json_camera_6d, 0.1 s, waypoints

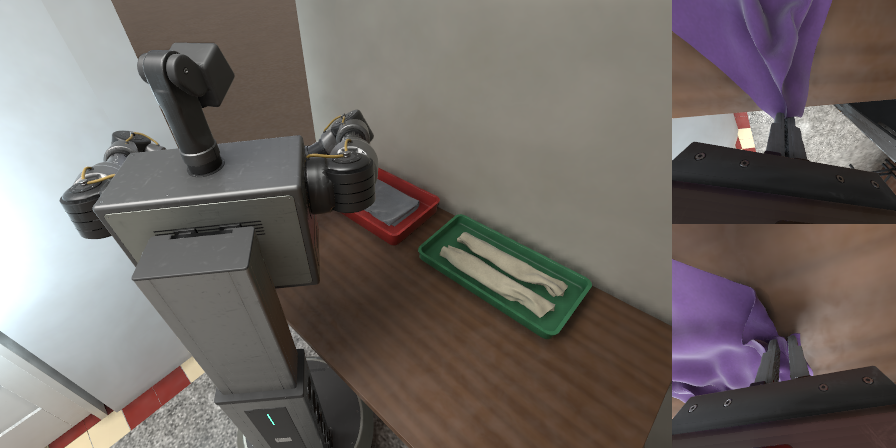R -131 28 1332, 6 70 71, 63 53 -57, 13. L -356 94 1221, 10 83 55, 45 45 -77, 2. Base. Camera 1755, -9 -72 -68
{"right": {"position": [-0.131, 0.028, 1.332], "rotation": [0.778, -0.481, 0.405, 0.626, 0.532, -0.570], "gripper": 0.013}, "left": {"position": [-0.356, 0.094, 1.221], "rotation": [0.885, -0.323, 0.334, 0.455, 0.455, -0.766], "gripper": 0.002}, "base": [0.000, 0.000, 0.000]}

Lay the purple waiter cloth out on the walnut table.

{"right": {"position": [-0.130, 0.031, 1.333], "rotation": [0.775, -0.482, 0.408, 0.629, 0.524, -0.574], "gripper": 0.013}, "left": {"position": [-0.355, 0.093, 1.221], "rotation": [0.886, -0.323, 0.334, 0.454, 0.454, -0.766], "gripper": 0.001}, "base": [0.000, 0.000, 0.000]}
